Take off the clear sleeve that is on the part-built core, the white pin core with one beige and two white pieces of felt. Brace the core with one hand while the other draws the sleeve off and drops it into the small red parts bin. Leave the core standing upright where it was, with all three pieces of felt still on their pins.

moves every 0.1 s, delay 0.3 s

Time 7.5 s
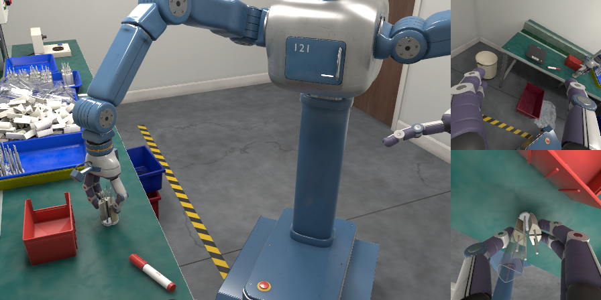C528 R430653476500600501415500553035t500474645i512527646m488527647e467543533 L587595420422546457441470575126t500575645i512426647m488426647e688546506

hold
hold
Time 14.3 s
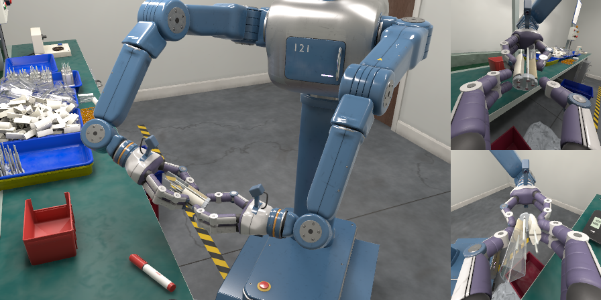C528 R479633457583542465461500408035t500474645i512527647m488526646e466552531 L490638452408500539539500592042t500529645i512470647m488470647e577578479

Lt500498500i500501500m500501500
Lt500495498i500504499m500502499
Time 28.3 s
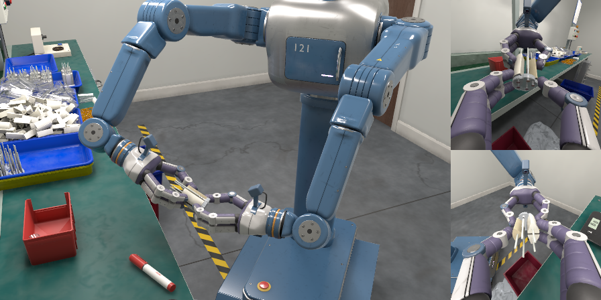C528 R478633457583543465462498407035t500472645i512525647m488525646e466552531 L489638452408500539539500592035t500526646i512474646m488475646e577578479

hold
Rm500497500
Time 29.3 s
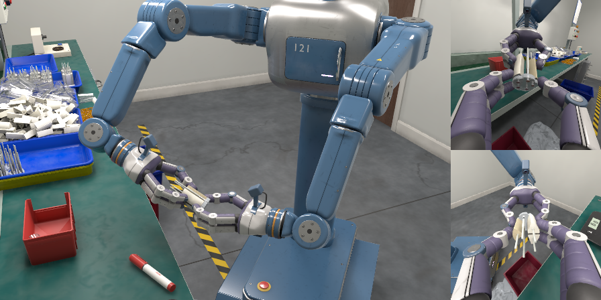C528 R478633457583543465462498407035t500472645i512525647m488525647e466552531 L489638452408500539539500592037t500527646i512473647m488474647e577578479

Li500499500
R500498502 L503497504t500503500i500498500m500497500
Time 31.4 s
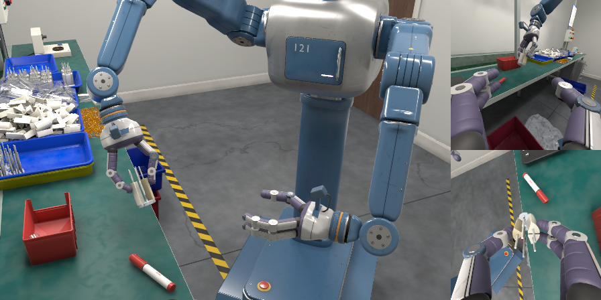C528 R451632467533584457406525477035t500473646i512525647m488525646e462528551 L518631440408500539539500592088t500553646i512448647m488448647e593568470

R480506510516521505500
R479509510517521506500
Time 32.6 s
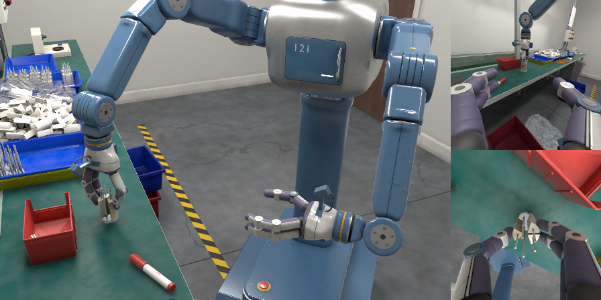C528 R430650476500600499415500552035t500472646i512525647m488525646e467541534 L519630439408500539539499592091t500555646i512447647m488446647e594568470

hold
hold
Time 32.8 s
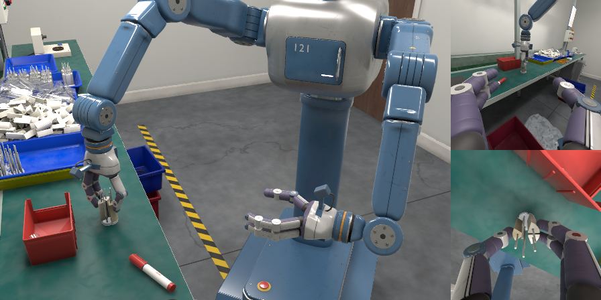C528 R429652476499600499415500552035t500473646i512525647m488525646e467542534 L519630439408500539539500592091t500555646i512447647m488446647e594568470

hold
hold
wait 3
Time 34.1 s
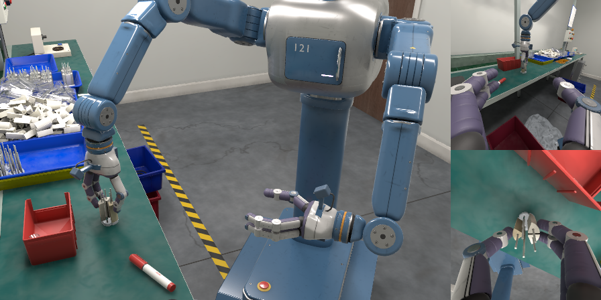C528 R430652476499600499415500552037t500471646i512526647m488526647e467542534 L519630439408500539539500592091t500555646i512447647m488446647e594568470

Rt500499500i500503500m500503500
R500495503t500497500i500504500m500504500
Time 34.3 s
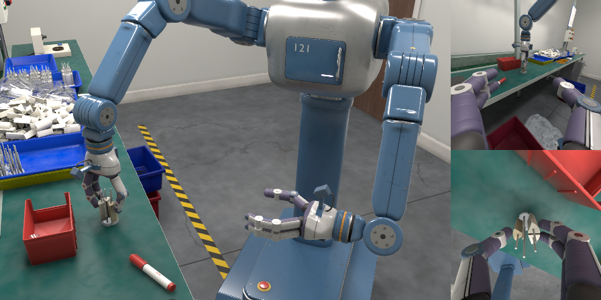C528 R430652476499600499415500552045t500468646i512529647m488529647e467542534 L519630439408500539539500592091t500555646i512447647m488446647e594568470

R500492503t500498500i500502500m500502500
R500484503t500495500i500505500m500505500
R500477504t500498500i500502500m500502500
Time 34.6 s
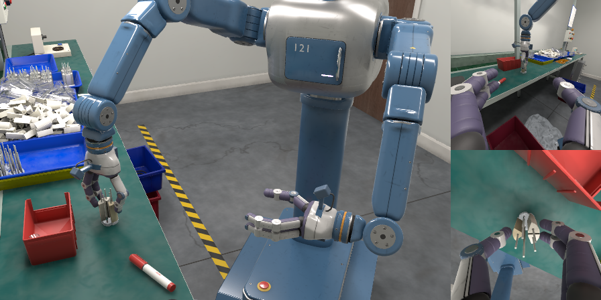C528 R430652476499600499415500552046t500468646i512531647m488531647e467542534 L519630439408500539539500592091t500555646i512447647m488446647e594568470

R500468503t500494500i500506500m500507500
R500462503t500498500i500502500m500502500
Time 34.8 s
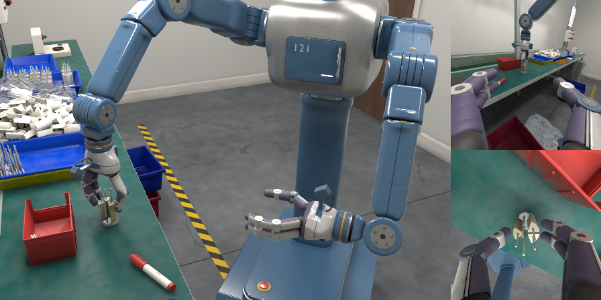C528 R430651476499600499415500552050t500466646i512533647m488533647e467541534 L519630439408500539539500592091t500555646i512447647m488446647e594568470

R500459503t500493500i500507500m500507500
R500460504t500498500i500503500m500502500
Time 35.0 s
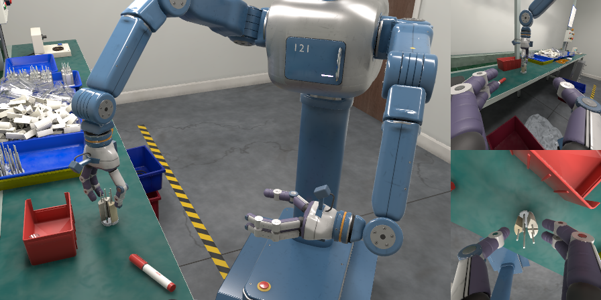C528 R429646476499600499415500552054t500464646i512535647m488535647e467539536 L519630439408500539539499592091t500555646i512447647m488446647e594568470

R501467504t500493500i500508500m500508500
R501476503500501500500
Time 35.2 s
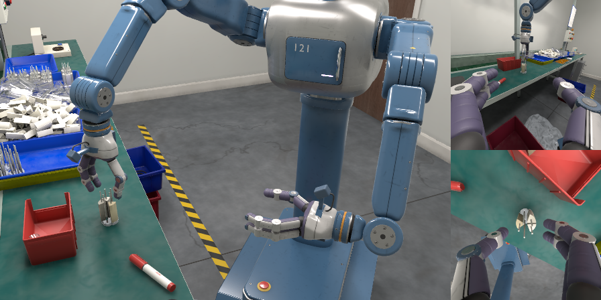C528 R429639476499600499415500552059t500461646i512537647m488537647e468534538 L519630439408500539539500592091t500555646i512447647m488446647e594568470

R500486503m500505500
hold
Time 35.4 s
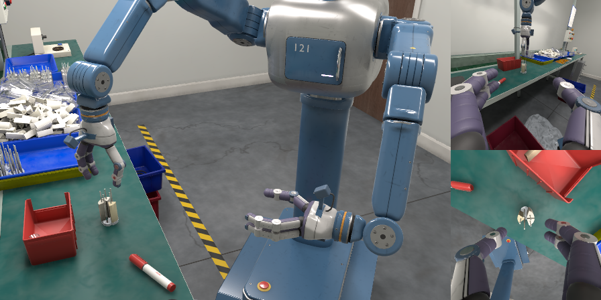C528 R429631476499600499415500552064t500459646i512540647m488540647e469530540 L519630439408500539539500592091t500555646i512447647m488446647e594568470

R500498503
hold
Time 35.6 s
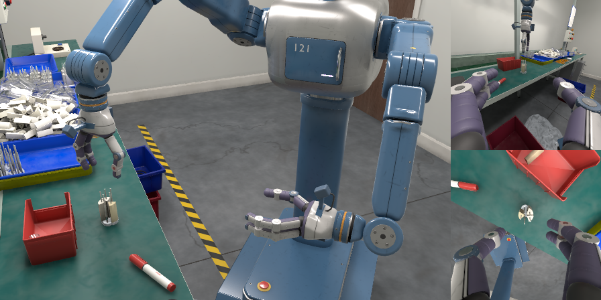C528 R430626476499600499415500552071t500456646i512544647m488543647e469527542 L519630439408500539539500592091t500555646i512447647m488446647e594568470

hold
hold
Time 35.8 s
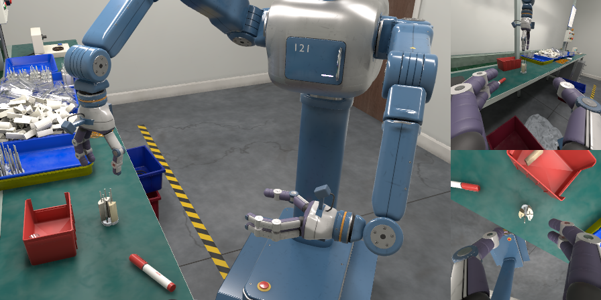C528 R429624476499600499415500552074t500454646i512545647m488545647e469527542 L519630439408500539539500592091t500555646i512447647m488446647e594568470

hold
hold
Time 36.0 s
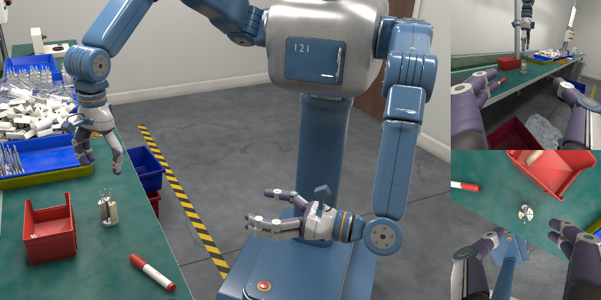C528 R429624476499600499415500552074t500454646i512545647m488545647e470527542 L519630439408500539539500592091t500555646i512447647m488446647e594568470

hold
hold
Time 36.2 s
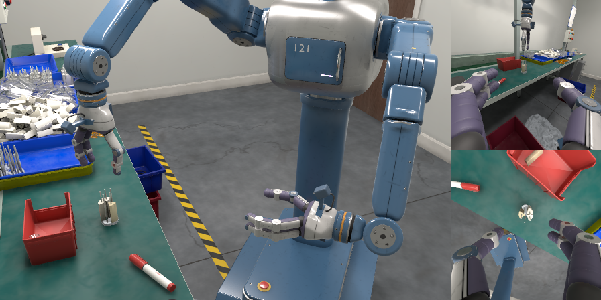C528 R430624476499600499415500552074t500454646i512545647m488545647e470527542 L519630439408500539539500592091t500555646i512447647m488446647e594568470

hold
hold
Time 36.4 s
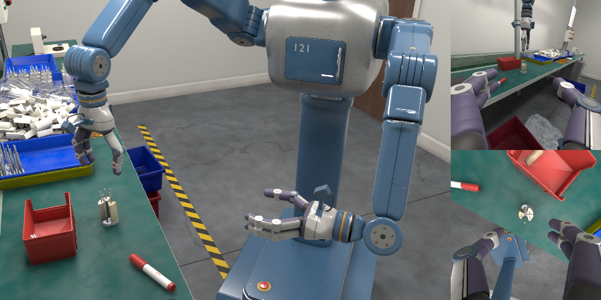C528 R430624476499600499415500552074t500454646i512545647m488545647e470527542 L519630439408500539539500592091t500555646i512447647m488446647e594568470

hold
hold
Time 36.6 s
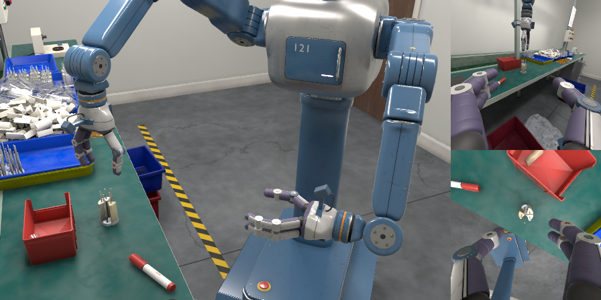C528 R429624476499600499415500552074t500454646i512545647m488545647e470527542 L519630439408500539539500592091t500555646i512447647m488446647e594568470

done
